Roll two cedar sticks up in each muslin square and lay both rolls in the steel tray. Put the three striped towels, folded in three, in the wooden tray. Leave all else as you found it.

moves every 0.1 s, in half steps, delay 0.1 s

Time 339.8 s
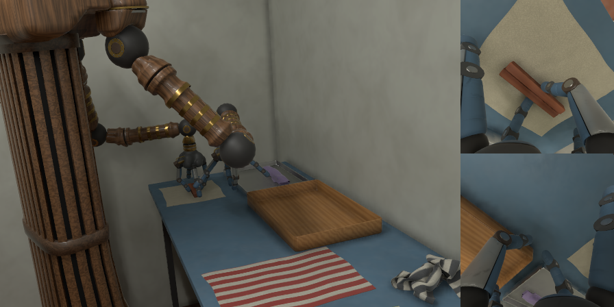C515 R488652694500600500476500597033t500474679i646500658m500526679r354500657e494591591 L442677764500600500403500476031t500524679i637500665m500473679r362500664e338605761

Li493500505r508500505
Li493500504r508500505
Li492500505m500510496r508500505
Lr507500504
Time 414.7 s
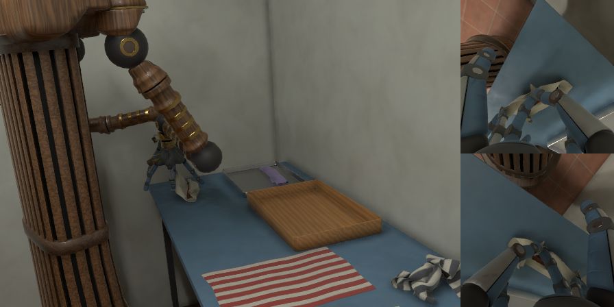C515 R424662737500599510493490599000t500498678i618500676m500518677r374500673e468607636 L421658776501599490487510599000t500502678i616500677m500484677r376500674e318595771

R525488497502504501500r495500497 L531484497498506499500
R525490497503504500500 L532488498498504499500
R525492497501506498500 L534490499500504500500
R525492497500506500500 L532490498500504500500
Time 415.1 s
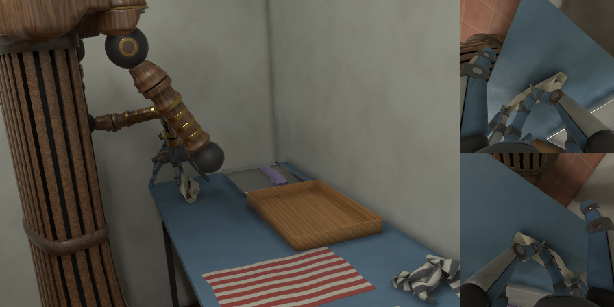C515 R430660737500599511497489599000t500498678i618500676m500518677r370500671e470607634 L429655776500599488491512599000t500502678i616500677m500484677r376500674e326594775

R528494497502504501500 L532492498498504499500
R528496497503506500500 L535494498500506497500
R525498497501506498500 L534498496501506498500
R524500496500506500500 L532500498500506500500
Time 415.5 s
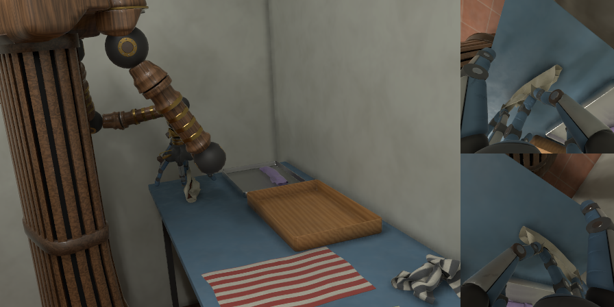C515 R437660737500599512501488599000t500498678i618500676m500518677r370500670e471607631 L438654776499599488496512599000t500502678i616500677m500484677r376500674e333593777

R525502497500506500500 L532504498500506500500
R525504497500506500500 L535508498501506498500
R525506497500506500500 L532510498501506498500
R522510498501506498500 L530512498501506498500
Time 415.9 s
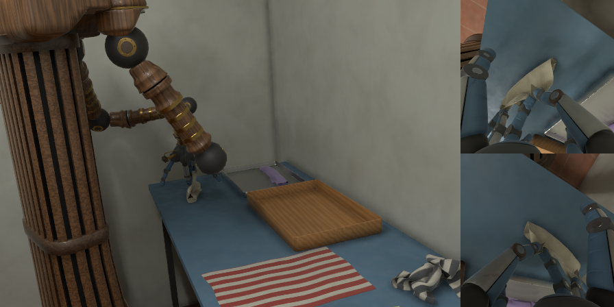C515 R443661737501599512506488599000t500498678i618500676m500518677r370500670e472607629 L445657776499599488501512599000t500502678i616500677m500484677r376500674e341591780

R520512498501506498500 L528516497501506496500
R520514498500506500500e507496498 L527520496501504496500
R520516498500504500500 L524522496501504496500
R518520497500504500500 L522524498499504494500
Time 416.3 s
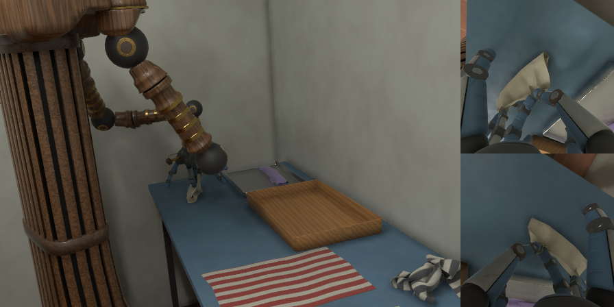C515 R447664737501599512510488599000t500498678i618500676m500518677r370500670e473606628 L451661776500599488505512599000t500502678i616500677m500484677r376500674e346591779

R514520496500504500500 L520526498499504494500
R512520497501504498500 L515526497501504496500
R510520498 L512528497501502496500
R508520496500502500500 L511530499501502496500
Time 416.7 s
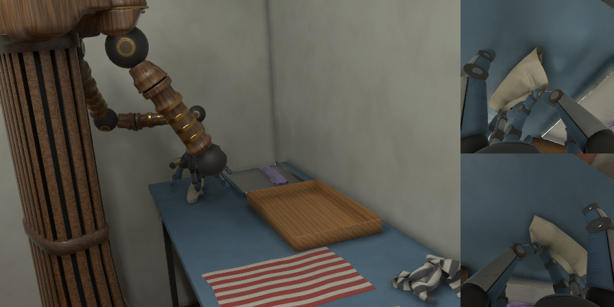C515 R450669737502599512512488598000t500498678i618500676m500518677r370500670e472607627 L455668776503599487508513599000t500502678i616500677m500484677r376500674e348593778

R507522498500502500500 L511530499501502496500
R506518499 L508524496
R503510497502502501500 L505516497
R501504496 L503506497501502498500
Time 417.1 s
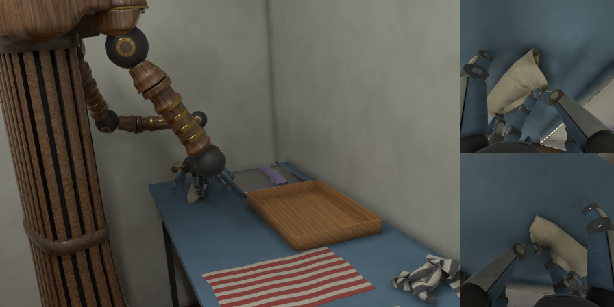C515 R451673737501599512514488598000t500498678i618500676m500518677r370500670e471608626 L457673776504599487509513599000t500502678i616500677m500484677r376500674e350594776

hold
hold
hold
hold
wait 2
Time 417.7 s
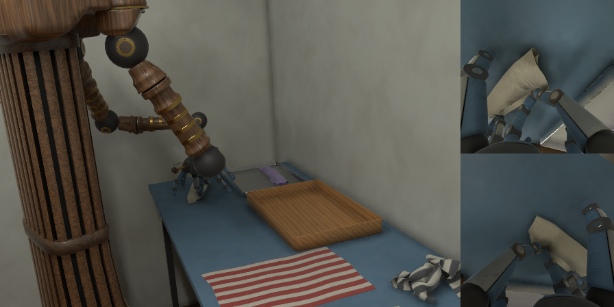C515 R451674737501599512514488598000t500498678i618500676m500518677r370500670e470608626 L457673776505599487510512599000t500502678i616500677m500484677r376500674e350594776

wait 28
R500500497
R500504497 L500502497
R500508497 L500504497
R500506497
Lt500493496i499500500m500509495
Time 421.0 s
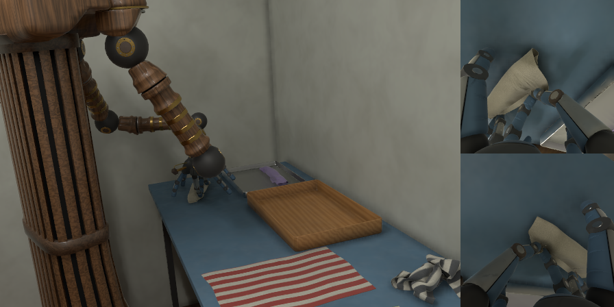C515 R451675737501599512514488598000t500498678i618500676m500518677r370500670e470608626 L457674776505599487510512599000t500502678i616500677m500484677r376500674e349594776

Lt500496498m500505498
Li501500499
Li503500499r494500496
Lt500495497i503500499
hold
Rt500503498i502500499m500495498r499500499 Lt500496497i502500499r496500498
Rt500496500i510500495m500498499r495500496 Lt500503500i510500495m500502499r491500494
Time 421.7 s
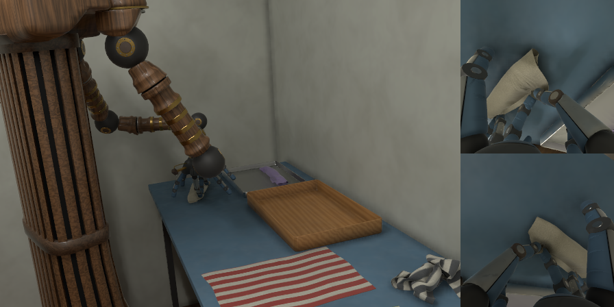C515 R451675737501599512514488598000t500498678i618500676m500518678r370500670e470608625 L457674776505599487510512599000t500503678i618500676m500483678r373500673e350594776

Rt500487501i519500489m500502500r490500492 Lt500515503i520500488m500498501r485500489
Rt500483502i519500488m500505501 Lt500511499i520500487m500495502r489500491
Rt500485501i514500490m500505502r483500486 Lt500514500i516500489r494500495
Rt500492500i509500493 Li510500492m500496501r492500493
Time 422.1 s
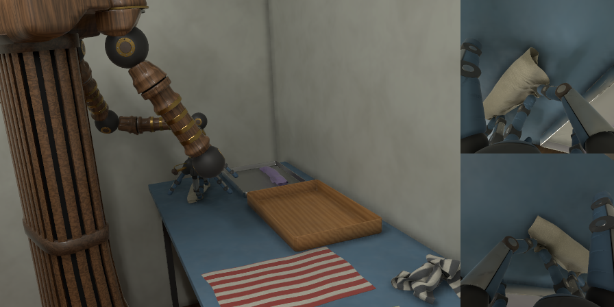C515 R451675737501599512514488598020t500481679i639500663m500521678r364500666e470608625 L457674776505599487510512599017t500516678i640500662m500480679r361500663e350594776

Ri506500494 Li506500495
Ri504500496r495500496
Ri505500496r496500497 Li505500496
Ri503500497r498500498
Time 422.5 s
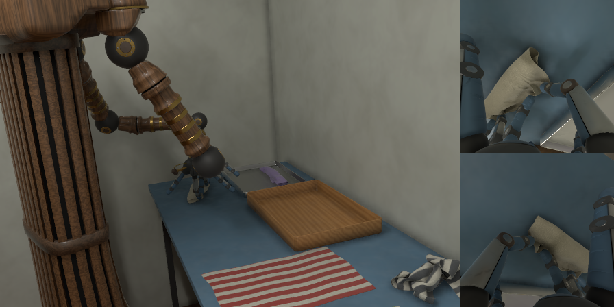C515 R451675737501599512514488598024t500478679i642500661m500522679r354500658e470608625 L457674776505599487510512599024t500522679i644500659m500478679r354500658e350594776

Ri504500496 Li502500498
Ri502500498
hold
R500494497 L498492499
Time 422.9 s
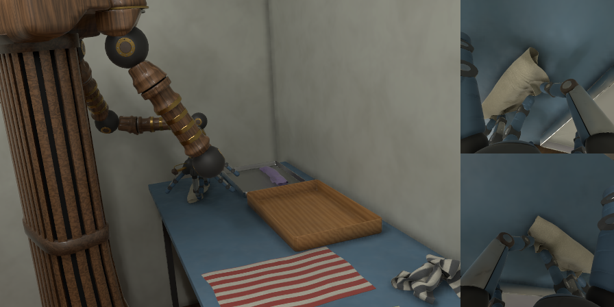C515 R451675737501599512514488598024t500478679i646500657m500522679r356500659e470608625 L457674776505599487510512599024t500522679i646500657m500478679r354500658e350594776

R501476496 L498478499
R503456490 L498460499500498500500
R506440479498502499500e521490496 L496444499500496500500
R509434466497502500500 L494442501502492501500
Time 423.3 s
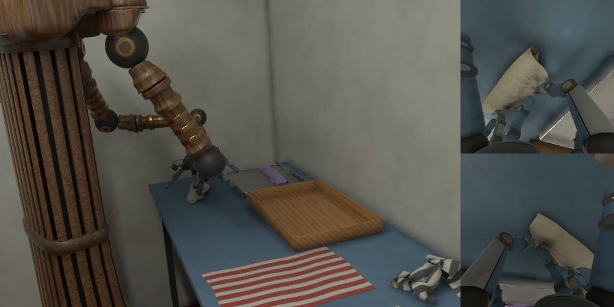C515 R452666735502599512515488598024t500478679i646500657m500522679r356500659e472607624 L456666777506599487508512599024t500522679i646500657m500478679r354500658e348593778

R517444447493506502500 L494460501505486504500
R524456432492508501500 L495478496508480506500
R526462426490510502500 L494486495508478506500
R526466423490510502500e511496458 L494488495508478506500
